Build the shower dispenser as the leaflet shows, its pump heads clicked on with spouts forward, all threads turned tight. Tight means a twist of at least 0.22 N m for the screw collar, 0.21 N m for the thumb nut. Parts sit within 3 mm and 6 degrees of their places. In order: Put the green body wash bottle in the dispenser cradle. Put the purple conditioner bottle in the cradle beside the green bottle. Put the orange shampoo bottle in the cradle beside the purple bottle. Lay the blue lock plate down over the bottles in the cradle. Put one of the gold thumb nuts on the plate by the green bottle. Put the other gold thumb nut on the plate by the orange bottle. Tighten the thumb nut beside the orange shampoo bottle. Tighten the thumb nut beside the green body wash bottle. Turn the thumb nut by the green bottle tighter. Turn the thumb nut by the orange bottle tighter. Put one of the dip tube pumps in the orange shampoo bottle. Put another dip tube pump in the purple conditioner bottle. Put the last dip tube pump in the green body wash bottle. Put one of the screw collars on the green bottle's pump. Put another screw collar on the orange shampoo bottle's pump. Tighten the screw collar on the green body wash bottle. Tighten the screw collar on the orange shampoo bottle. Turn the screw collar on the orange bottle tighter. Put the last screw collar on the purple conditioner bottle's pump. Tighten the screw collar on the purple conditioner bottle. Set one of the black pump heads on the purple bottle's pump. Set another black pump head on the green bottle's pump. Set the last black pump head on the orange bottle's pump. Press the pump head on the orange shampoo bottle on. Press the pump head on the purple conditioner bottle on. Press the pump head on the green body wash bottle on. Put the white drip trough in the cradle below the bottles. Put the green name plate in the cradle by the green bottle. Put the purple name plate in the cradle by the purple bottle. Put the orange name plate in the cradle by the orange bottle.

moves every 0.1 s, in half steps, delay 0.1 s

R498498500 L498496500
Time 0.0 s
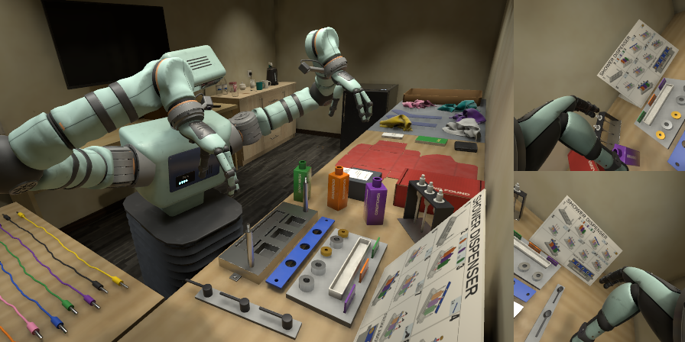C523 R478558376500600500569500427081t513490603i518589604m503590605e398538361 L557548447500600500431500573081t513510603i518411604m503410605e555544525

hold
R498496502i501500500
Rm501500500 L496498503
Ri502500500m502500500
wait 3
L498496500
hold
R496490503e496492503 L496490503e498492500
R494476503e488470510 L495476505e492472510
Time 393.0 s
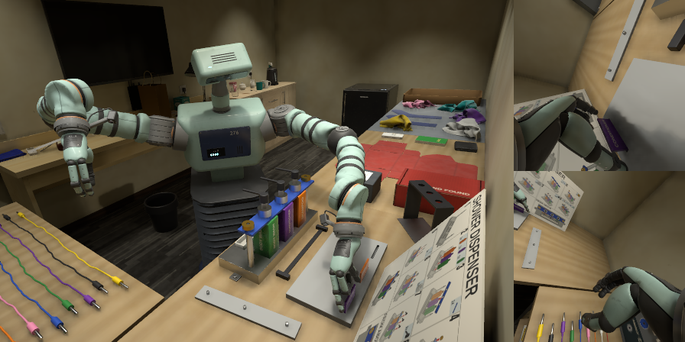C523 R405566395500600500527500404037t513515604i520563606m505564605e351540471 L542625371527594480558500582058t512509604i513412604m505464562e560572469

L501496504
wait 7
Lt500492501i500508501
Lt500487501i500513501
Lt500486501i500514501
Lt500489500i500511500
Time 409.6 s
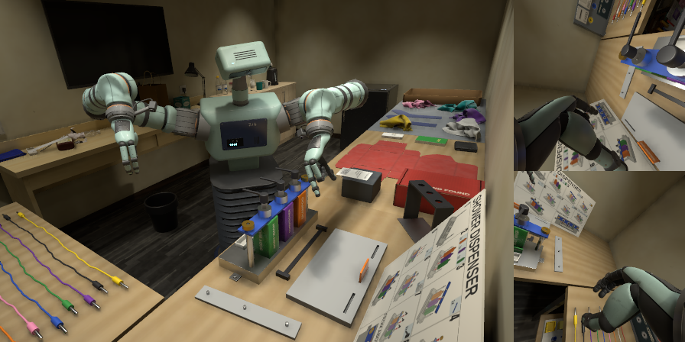C523 R420566421500600500525500403037t513515604i520563606m505564605e367540499 L537579407536590476557500582058t513509604i513413604m505464562e576543498

L561536456503500507500
L550546464503500506500
L540552472503500504500
L529558480501500504500
L520560488500500502500
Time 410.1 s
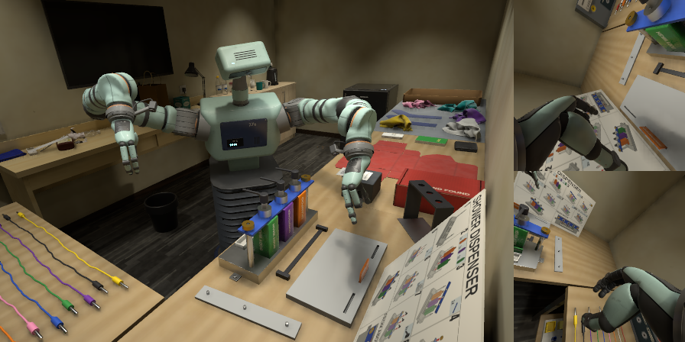C523 R420566421500600500525500403037t513515604i520563606m505564605e367540499 L554592393529594480557500582058t513509604i513413604m505464562e571557491

L513560493
L508556499500500500500
L502554502
L501548504e495524497
L501540506e495518497
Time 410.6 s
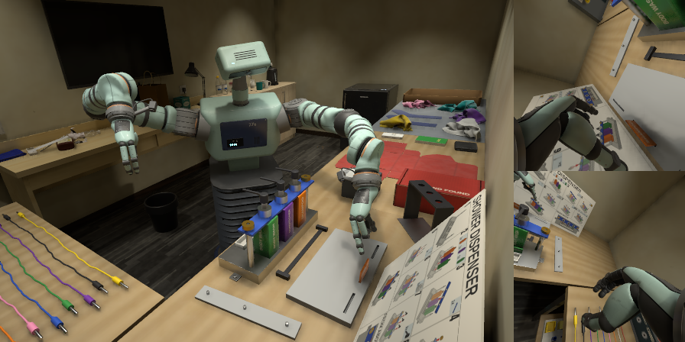C523 R420566421500600500525500403037t513515604i520563606m505564605e367540499 L556607391528594481557499582058t513509604i513413604m505464562e570565490

L501522506
hold
hold
hold
hold
hold
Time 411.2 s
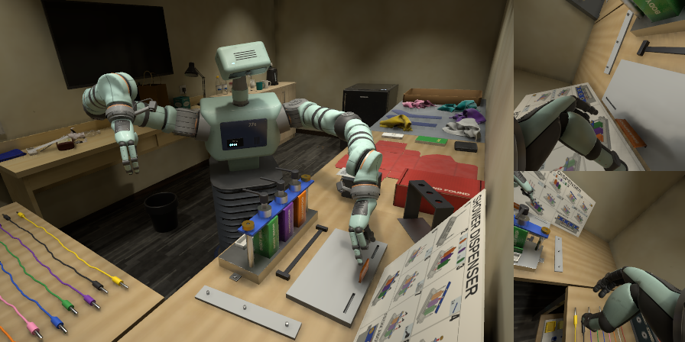C523 R420566421500600500525500403037t513515604i520563606m505564605e367540499 L556613391528594481557500582058t513509604i513413604m505464562e571567490

hold
L499494506
hold
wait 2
L498520502
L498540502498502500500
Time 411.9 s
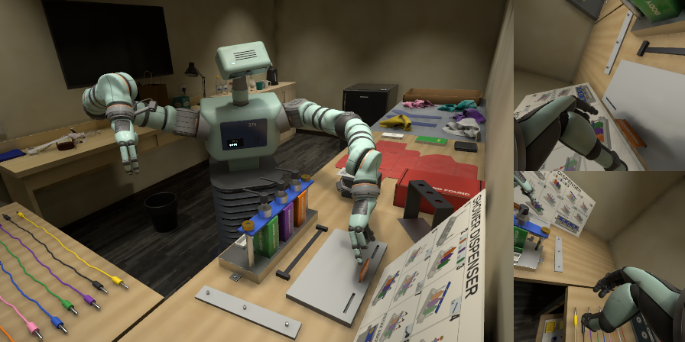C523 R420566421500600500525500403037t513515604i520563606m505564605e367540499 L556614392528594481557500582058t513509604i513413604m505464562e571568490

L500544502
L501540504
L501530504
L501516504
L499506506
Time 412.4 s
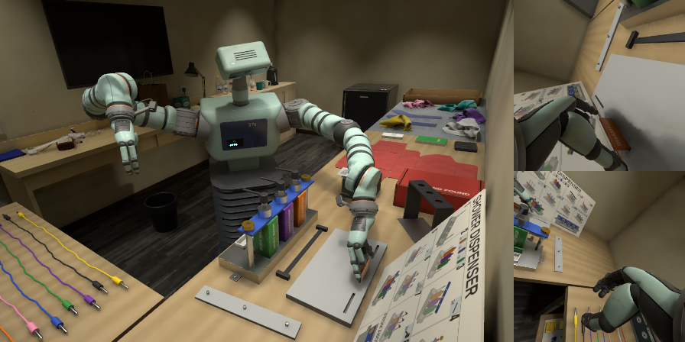C523 R420566421500600500525500403037t513515604i520563606m505564605e367540499 L556624391528594480558500582058t513509604i513413604m505464562e570573490

L499500506
hold
hold
hold
L499494506
L497494507
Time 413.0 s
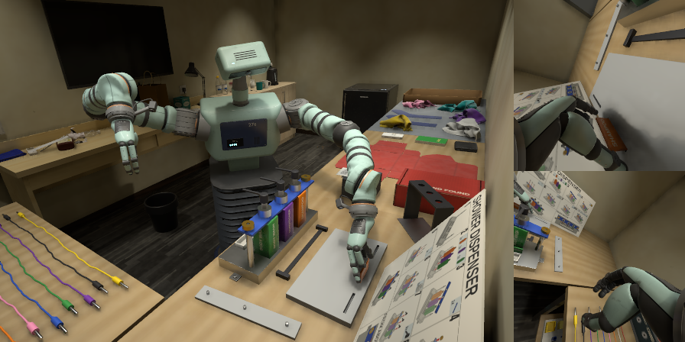C523 R420566421500600500525500403037t513515604i520563606m505564605e367540499 L556626391528594480558500582058t513509604i513413604m505464562e570574490

hold
hold
hold
L501496504500502502500t500492501i500509501
Lt500487501i500514501
Lt500487500i500514500
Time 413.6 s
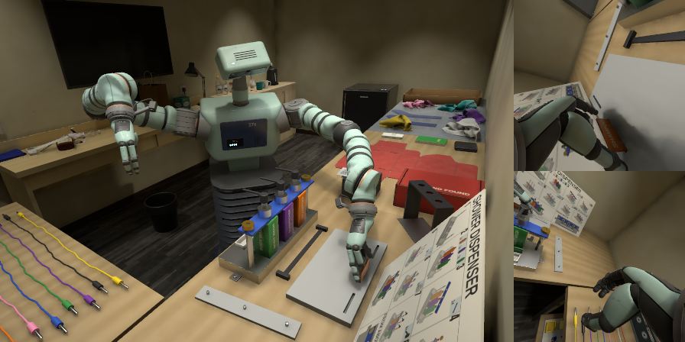C523 R420566421500600500525500403037t513515604i520563606m505564605e367540499 L556625391527594480558500581055t513507604i513415605m505464562e570574490

Lt500490500i500510500
Lt500497500i500505500
Lt500497500i500505500
Lt501490500i501511500m500500498
Lt501484499i501515499m500500497
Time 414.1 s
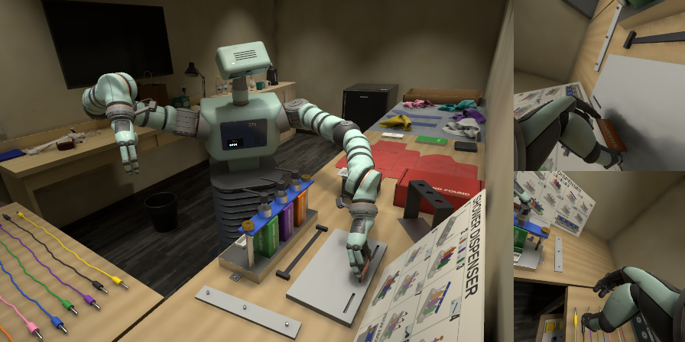C523 R420566421500600500525500403037t513515604i520563606m505564605e367540499 L556625391527594480558500581038t513497605i513428605m505464562e570574490

L501498506t501485500
Lt500483499i501516499m500500497
Lm500500497
hold
L501496504
Lt501485499m500500497
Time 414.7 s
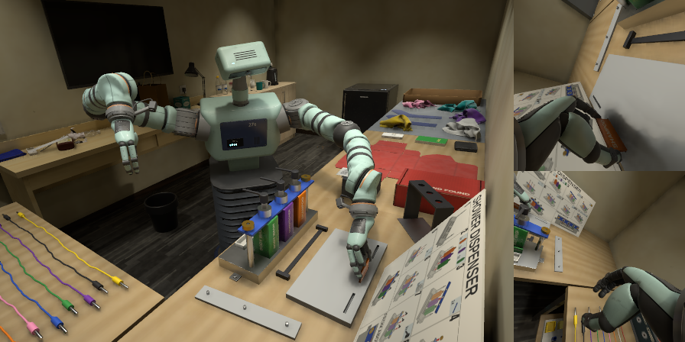C523 R420566421500600500525500403037t513515604i520563606m505564605e367540499 L556625391527594480558501581037t512495605i513428605m505463557e570574490

hold
hold
L499476504m500499498
L501452506
L501430506
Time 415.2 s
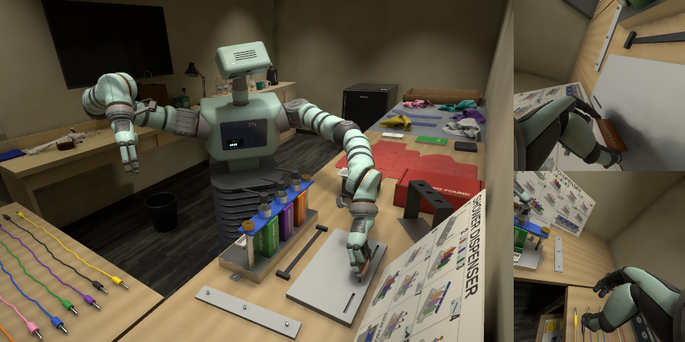C523 R420566421500600500525500403037t513515604i520563606m505564605e367540499 L556624391527594480558501581037t513496604i513428605m505463554e570573490

L501412504
L499400504
L499394506e483448495
L501394506e477448494
L499394506
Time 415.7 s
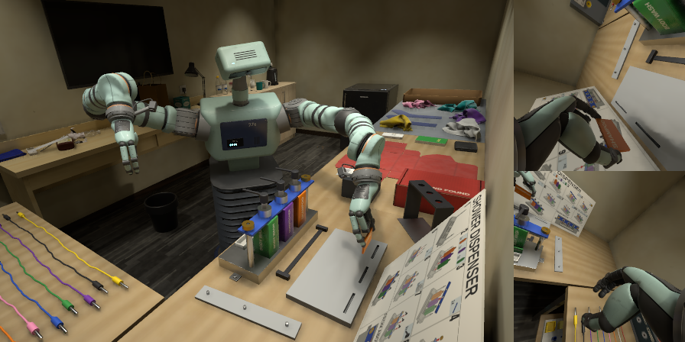C523 R420566421500600500525500403037t513515604i520563606m505564605e367539499 L556597391527594480558501581038t513496604i513428605m505462553e569558490

L492396514500500498500
L486398521
L476404535497500496500t501486500i501515499
L465414551495500495500
L455430563495500493500e533448533
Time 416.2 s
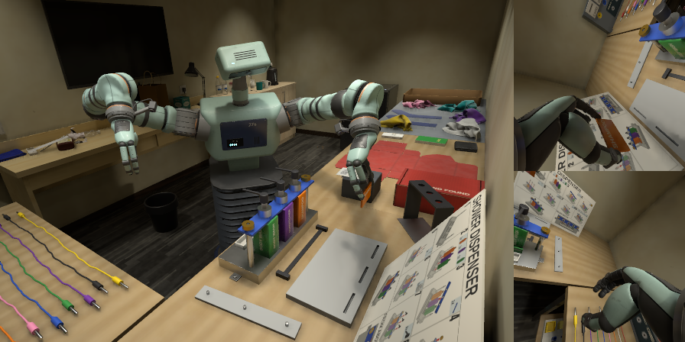C523 R420566421500600500525500403037t513515604i520563606m505564605e367540499 L552572395529594479559500581038t513496605i513428605m505462553e568547492

L446446571495500493500
L441460578494500491500
L438470581494500491500
L434482584496500491500
L434490584496500491500
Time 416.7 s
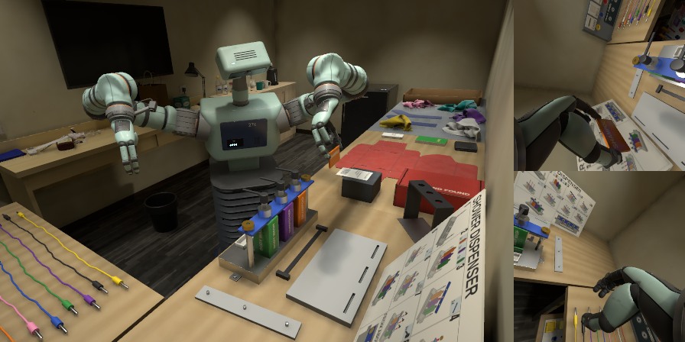C523 R420566421500600500525500403037t513515604i520563606m505564605e367540499 L536558417537589472558501581038t513496605i513429605m505462553e578532505

L434496584494500491500
L434502584495500493500
L436508581497500493500e482466512
L437512579496500491500
L439520579494500491500
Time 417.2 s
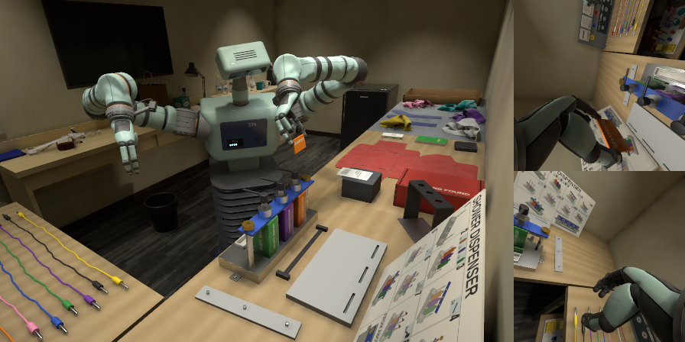C523 R420566421500600500525500403037t513515604i520563606m505564605e367540499 L520558437544584468558500581038t513496605i513429605m505462553e577525509

L441528574495500493500
L446538569497500493500
L453548562497500494500
L463562550497500494500
L473572540
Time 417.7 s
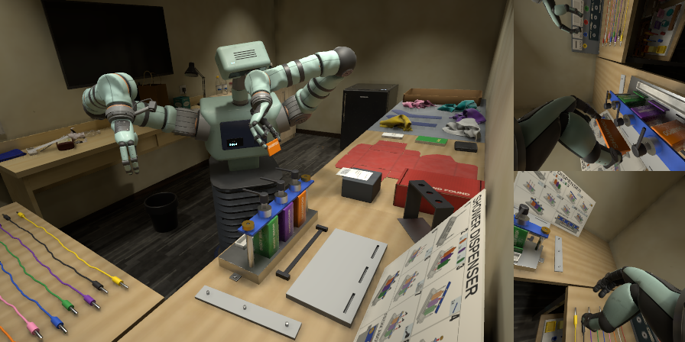C523 R420566421500600500525500403037t513515604i520563606m505564605e367539499 L504569457551577463558501581038t513496605i513429605m505462553e564517508

L484578525500500498500
L494582511
L499582504
L501582504
L501582504
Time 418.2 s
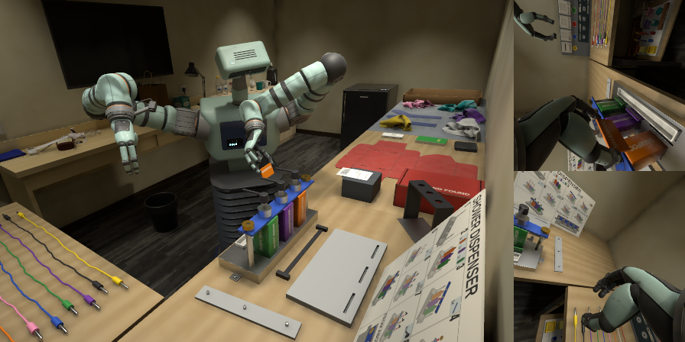C523 R420566421500600500525500403037t513515604i520563606m505564605e367539499 L500590461553576462558500581038t513496605i513429605m505462553e558523501

L502580502
L513568495
L522554488
L530540484
L533528482
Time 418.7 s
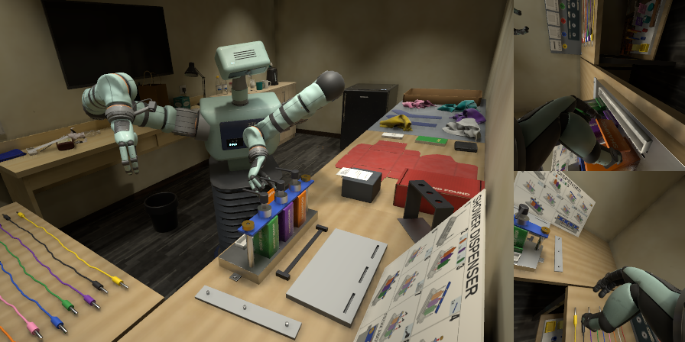C523 R420566421500600500525500403037t513515604i520563606m505564605e367539499 L503612459553576463558500581038t513496605i513429605m505462553e557537492

L531522482
L526518485
L515508493
hold
hold
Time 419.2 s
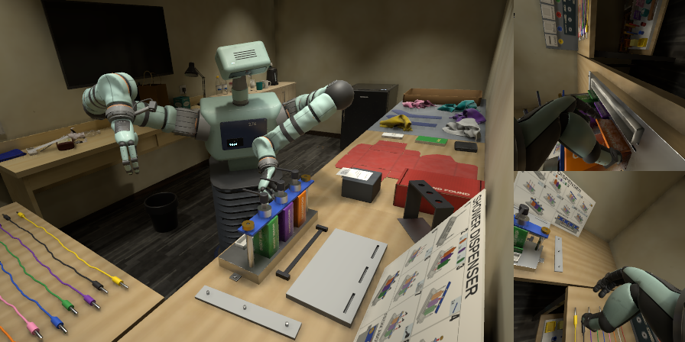C523 R420566421500600500525500403037t513515604i520563606m505564605e367539499 L509617455553576463558500581038t513496605i513429605m505462553e562541492

L502504500500498498500
L505512495499496496500
L506512497
L504508499
L502504500
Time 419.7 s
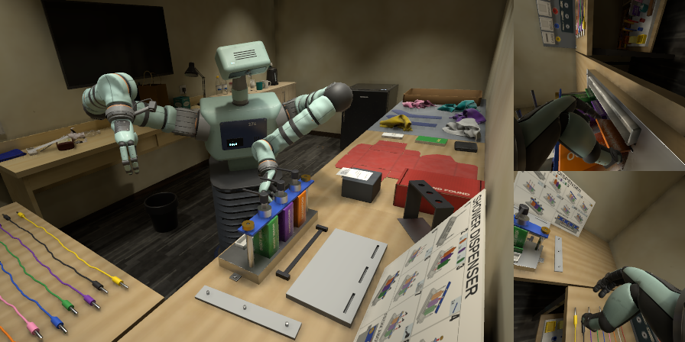C523 R420566421500600500525500403037t513515604i520563606m505564605e367539499 L510619454555575463557499582038t513496605i513429605m505462553e561543491

L502500500
L502500502
L505500505
hold
L502500500
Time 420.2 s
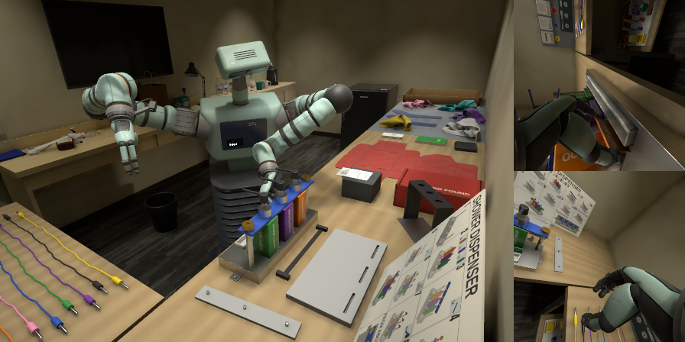C523 R420566421500600500525500403037t513515604i520563606m505564605e367539499 L511621454555575463557499582038t513496605i513429605m505462553e562544491

L504500497
L508500499
L510502498
L509502496
L509502496e500504500
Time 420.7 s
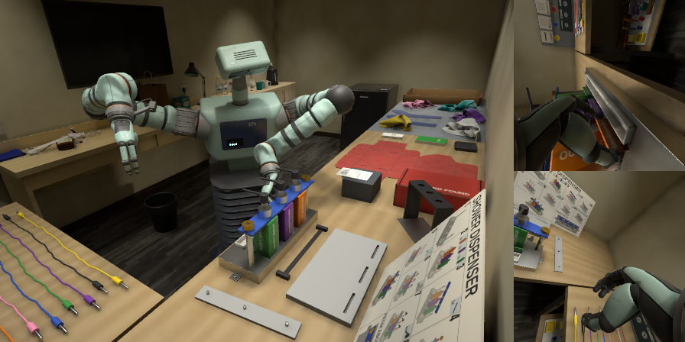C523 R420566421500600500525500403037t513515604i520563606m505564605e367539499 L512622453555575463557499582038t512496605i513429605m505462553e563545491

L508504499
hold
L500498502
hold
hold
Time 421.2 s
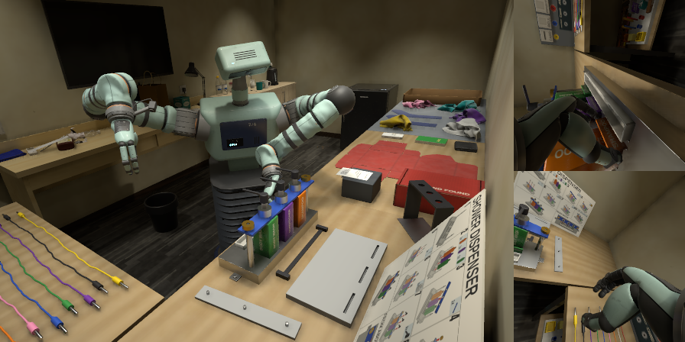C523 R420566421500600500525500403037t513515604i520563606m505564605e367540499 L513623452555575463557499582038t513496605i513429605m505462553e563545491

hold
hold
hold
L502498502t500484499
hold
L502498502
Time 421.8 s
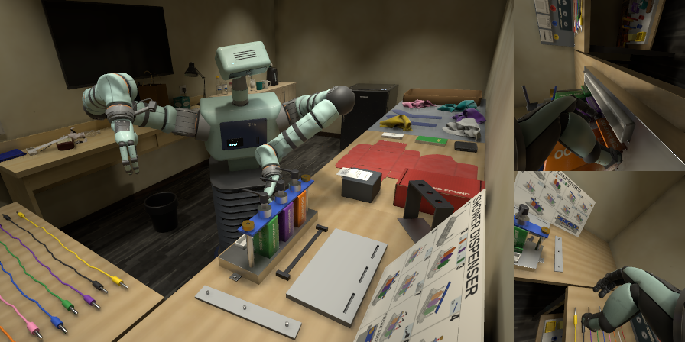C523 R420566421500600500525500403037t513515604i520563606m505564605e367540499 L513623452555575463557499582038t513496605i513429605m505462553e563545491

hold
hold
L503498504t500493500i500507500
Lt501500500i500501500
L503498504t500501500i500499500
Lt500502500i500499500
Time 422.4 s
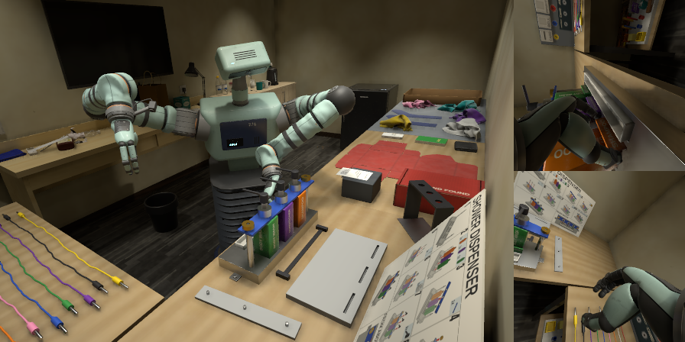C523 R420566421500600500525500403037t513515604i520563606m505564605e367540499 L513623452555575463557499582039t513497605i512428605m505462553e563545491

Lt500502500i500498500
Lt500502500i500497500
Lt500503500
Lt500501500i500496500m500501504
Lm500500505
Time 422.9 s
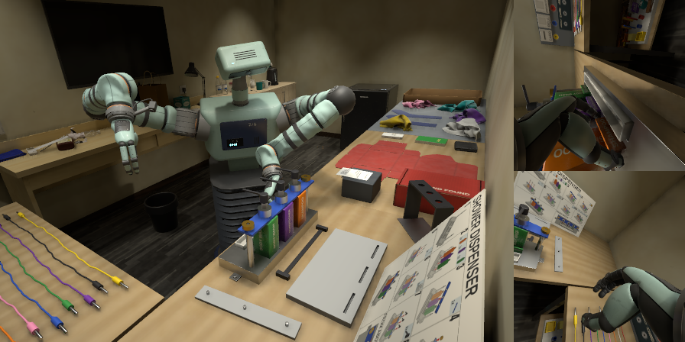C523 R420566421500600500525500403037t513515604i520563606m505564605e367540499 L513623452555575463557499582044t513500604i512424605m505462553e564545491

Lm500500505
L500492502m500500505
L500488502m500501504
L501482504m500501503
L499476506m500500502
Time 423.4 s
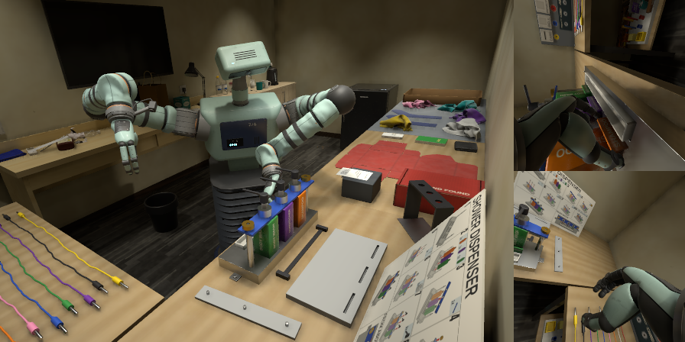C523 R420566421500600500525500403037t513515604i520563606m505564605e367540499 L513622452555575463557499582045t513500604i512422605m505464561e564544492

L495472507
L493474507
L497484507
hold
hold
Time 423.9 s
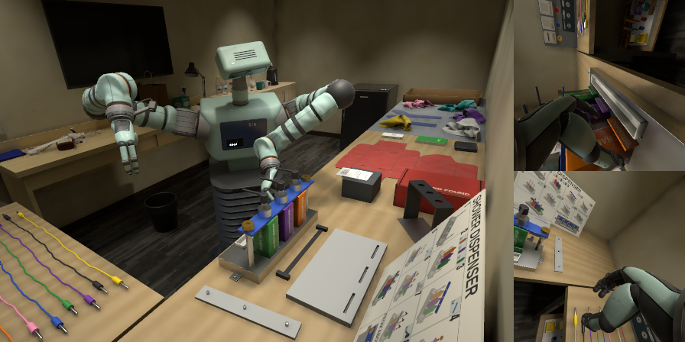C523 R420566421500600500525500403037t513515604i520563606m505564605e367540499 L512616453555575463557499582045t513500604i512422605m505463562e563541493

hold
L500496502
hold
hold
hold
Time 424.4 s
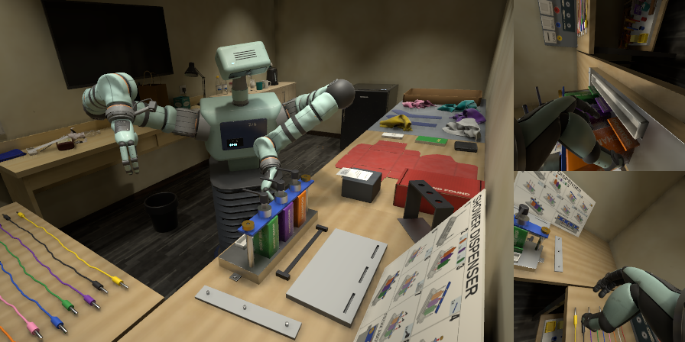C523 R420566421500600500525500403037t513515604i520563606m505564605e367540499 L512616453555575463557499582045t513500604i512422605m505463562e563541493

hold
L501496504
L488488512
L473476521
L461464530
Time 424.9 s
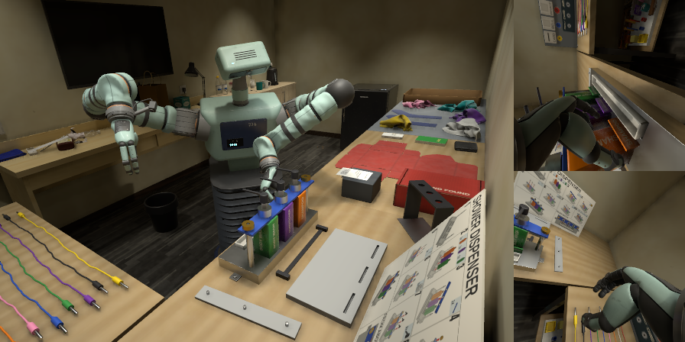C523 R420566421500600500525500403037t513515604i520563606m505564605e367540499 L511616454555575463557499582045t513500604i512422605m505463562e562540493

L456452535
L466434527
L479418520
L483416530
L480422544
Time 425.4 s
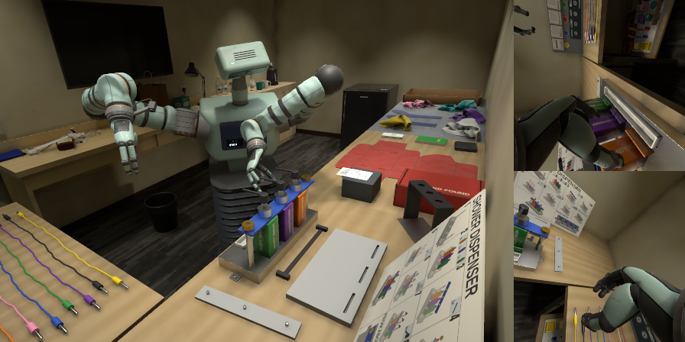C523 R420566421500600500525500403037t513515604i520563606m505564605e367540499 L501600461555575463557499582045t513500604i512422605m505463562e555528496

L473430554
L471438554
L478452545
L486466531
L495482515
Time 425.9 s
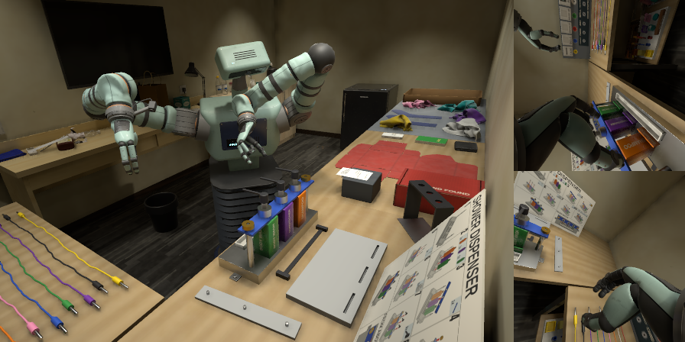C523 R420566421500600500525500403037t513515604i520563606m505564605e367540499 L494583473555575463557499582045t513500604i512422605m505463562e550513507

hold
hold
hold
hold
hold
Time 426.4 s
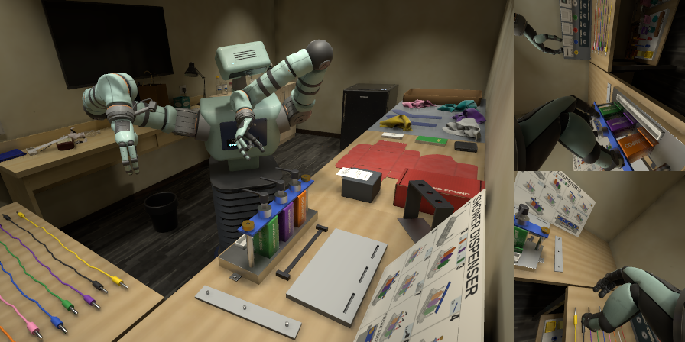C523 R420566421500600500525500403037t513515604i520563606m505564605e367540499 L493581475555575463557499582045t513500604i512422605m505463562e549512508

hold
hold
hold
hold
hold
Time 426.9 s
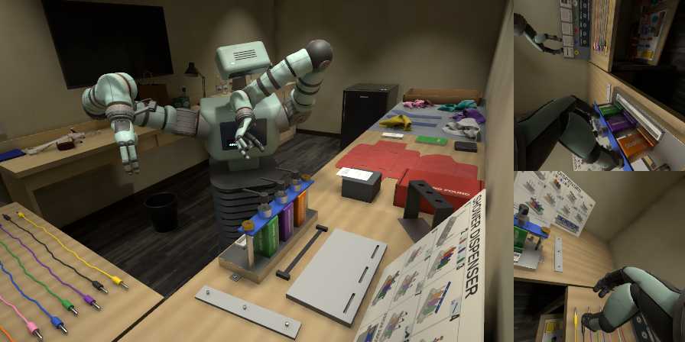C523 R420566421500600500525500403037t513515604i520563606m505564605e367540499 L493581475555575463557499582045t513500604i512422605m505463562e549512508

done
